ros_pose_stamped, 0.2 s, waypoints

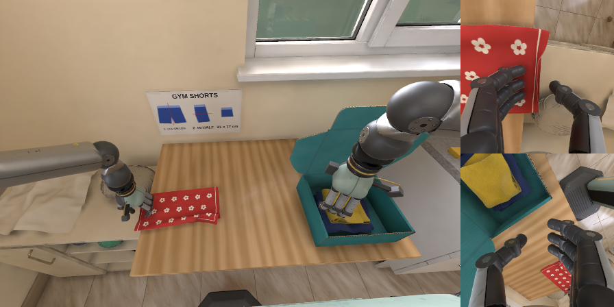R 367 -304 240, 1 0 -100, -87 49 -1, 31, tips 0 -25 145, 23 24 147, 0 24 146, -23 24 147. L 477 326 21, -1 6 -100, -6 100 6, 37, tips 0 28 145, 23 -27 147, 0 -27 147, -23 -26 147. Base. Camera 132 -5 716, 66 -4 -75, -6 -100 0
right_pose: {position: {x: 0.3669, y: -0.3040, z: 0.2397}, orientation: {x: -0.503, y: 0.864, z: -0.002, w: 0.003}}
right_gripper: {position: 0.0312}
right_thumb: {thumb_x: 0.0000, thumb_y: -0.0252, thumb_z: 0.1452}
right_index: {index_x: 0.0230, index_y: 0.0241, index_z: 0.1465}
right_middle: {middle_x: 0.0000, middle_y: 0.0237, middle_z: 0.1464}
right_ring: {ring_x: -0.0230, ring_y: 0.0236, ring_z: 0.1466}
left_pose: {position: {x: 0.4772, y: 0.3261, z: 0.0206}, orientation: {x: 0.031, y: -0.999, z: -0.030, w: 0.004}}
left_gripper: {position: 0.0372}
left_thumb: {thumb_x: 0.0000, thumb_y: 0.0280, thumb_z: 0.1450}
left_index: {index_x: 0.0230, index_y: -0.0267, index_z: 0.1468}
left_middle: {middle_x: 0.0000, middle_y: -0.0269, middle_z: 0.1466}
left_ring: {ring_x: -0.0230, ring_y: -0.0264, ring_z: 0.1465}
base: {forward: 0.0000, left: 0.0000, turn_left: 0.000}

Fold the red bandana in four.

right_pose: {position: {x: 0.3672, y: -0.3039, z: 0.2397}, orientation: {x: -0.503, y: 0.864, z: -0.001, w: 0.003}}
right_gripper: {position: 0.0315}
right_thumb: {thumb_x: 0.0000, thumb_y: -0.0254, thumb_z: 0.1451}
right_index: {index_x: 0.0230, index_y: 0.0237, index_z: 0.1467}
right_middle: {middle_x: 0.0000, middle_y: 0.0239, middle_z: 0.1464}
right_ring: {ring_x: -0.0230, ring_y: 0.0238, ring_z: 0.1466}
left_pose: {position: {x: 0.4766, y: 0.3274, z: 0.0190}, orientation: {x: 0.030, y: -0.999, z: -0.033, w: 0.005}}
left_gripper: {position: 0.0368}
left_thumb: {thumb_x: 0.0000, thumb_y: 0.0282, thumb_z: 0.1450}
left_index: {index_x: 0.0230, index_y: -0.0267, index_z: 0.1458}
left_middle: {middle_x: 0.0000, middle_y: -0.0262, middle_z: 0.1466}
left_ring: {ring_x: -0.0230, ring_y: -0.0253, ring_z: 0.1465}
base: {forward: -0.0001, left: 0.0000, turn_left: 0.000}
